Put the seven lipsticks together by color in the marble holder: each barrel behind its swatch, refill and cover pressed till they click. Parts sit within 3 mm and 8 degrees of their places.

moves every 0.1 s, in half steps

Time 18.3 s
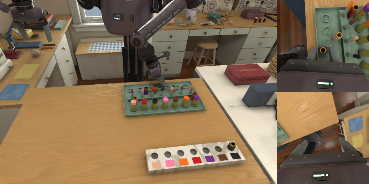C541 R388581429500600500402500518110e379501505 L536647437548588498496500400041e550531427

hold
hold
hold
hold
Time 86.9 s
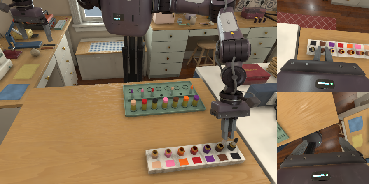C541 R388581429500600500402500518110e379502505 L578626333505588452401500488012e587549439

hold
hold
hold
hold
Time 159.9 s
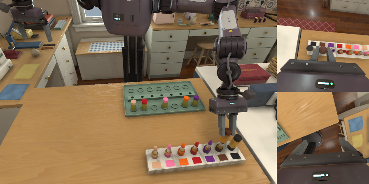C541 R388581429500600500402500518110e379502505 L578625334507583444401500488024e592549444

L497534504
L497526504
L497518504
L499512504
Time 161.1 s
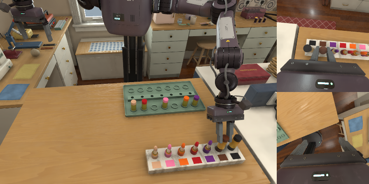C541 R388581429500600500402500518110e379502505 L578633333506584447401500488024e589552440

L496502501
hold
L499498504500500498500
hold
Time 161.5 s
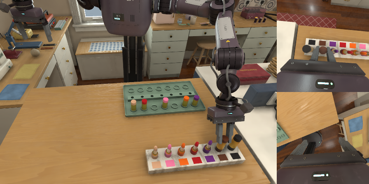C541 R388581429500600500402500518110e379502505 L577633333506587451401500488024e587551438

L500498502500500500500
hold
L499498504
hold
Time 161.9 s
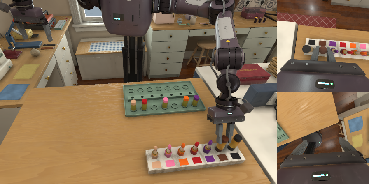C541 R388581429500600500402500518110e379502505 L577633333506587451401500488024e586551438

L500506502
L500518502504500501500
L498528502
L500536502
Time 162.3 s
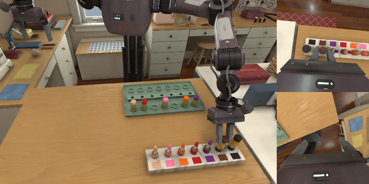C541 R388581429500600500402500518110e379502504 L578634333506587451401500488024e585552437

L500538502
L500540502
hold
hold
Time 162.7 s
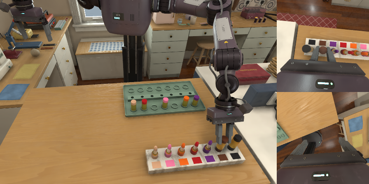C541 R387581430500600500402501518110e379502504 L578634333507587450401501488025e585552437

L501536504
L501520504
L501502504506502501514
L499500506
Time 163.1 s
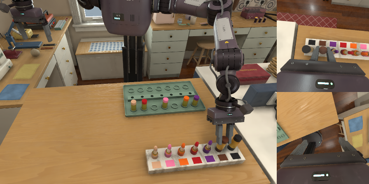C541 R388582429500600500402500518110e379502504 L577634332506587452401501488024e585552437

L499500506502500502500
hold
L499498506
hold
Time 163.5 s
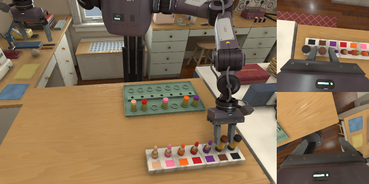C541 R388581429500600500402500518110e379502505 L577634333506588452401500488038e585552437

L499494504
L500476508
L498460520
L495468556e538480536
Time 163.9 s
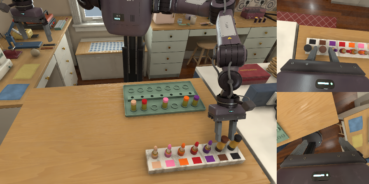C541 R388581428500600500402500518110e379502505 L577630334505588452401500488038e588550439

L494488593e560490559
L493502611e564504570
L492510613500500500503e557512572
L491514610
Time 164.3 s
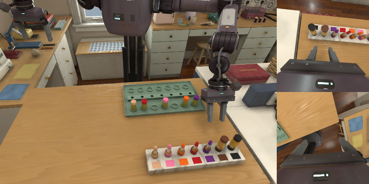C541 R388581429500600500402500518110e379502505 L576629356506588452401500488038e602550456

L489514610
L491512610
L493512611
L491512608
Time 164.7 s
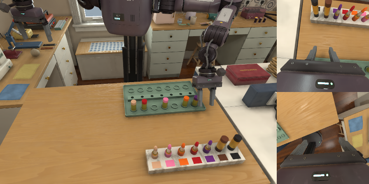C541 R388581429500600500402500518110e379502504 L574632380506587452401500488041e611556474

L490512602
L492510580
L495508556
L497504528
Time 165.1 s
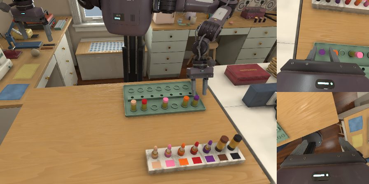C541 R388581429500600500402500518110e379502504 L572634398506588452401500488041e614561489

L498500508
hold
hold
hold
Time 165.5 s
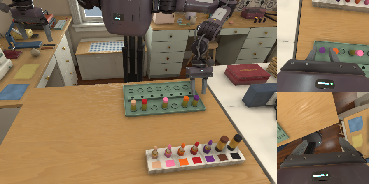C541 R388581429500600500402500518110e379502504 L572634398506588452401500488041e614561490

L499498504
hold
L502500502
L502500502
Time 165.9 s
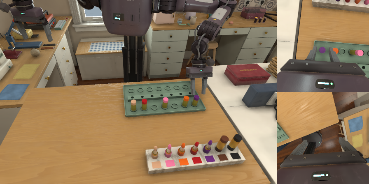C541 R388581429500600500402500518110e379502504 L572634399506588452401500488041e614561490

hold
hold
L500520502e499508496
L500540502e500504492
